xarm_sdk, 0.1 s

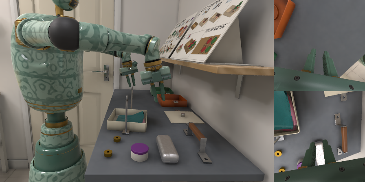R 578 -265 161, 25 3 -97, 96 11 25, 19. L 433 167 132, 25 3 -97, -86 -45 -24, 19. Base. Camera 511 -920 335, -4 97 -22, 100 5 4
right.set_servo_cartesian([577.6, -265.1, 161.0, 165.3, 0.0, 96.7])
right.set_gripper_position(143)
left.set_servo_cartesian([433.5, 166.9, 131.5, -166.0, -4.9, -63.9])
left.set_gripper_position(146)
base.move(0.0, 0.0, 0.0)

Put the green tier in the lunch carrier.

right.set_servo_cartesian([577.7, -265.3, 138.3, 165.2, 0.1, 96.5])
left.set_servo_cartesian([433.6, 167.0, 109.4, -166.0, -4.9, -63.9])
